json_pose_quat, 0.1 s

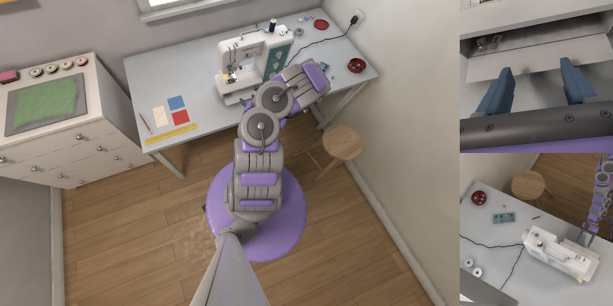R 457 -401 57, 75 -27 -60, -34 -94 0, 63. Base. Head -40 69. Camera 15 100 906, 28 -23 -93, -64 -77 0
{"arm": {"position": [0.457, -0.401, 0.057], "rotation": [0.078, 0.881, -0.151, 0.441], "gripper": 0.063}, "base": [0.000, 0.000, 0.000], "head": [-0.698, 1.200]}

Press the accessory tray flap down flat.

{"arm": {"position": [0.473, -0.406, 0.070], "rotation": [0.076, 0.890, -0.152, 0.424]}}
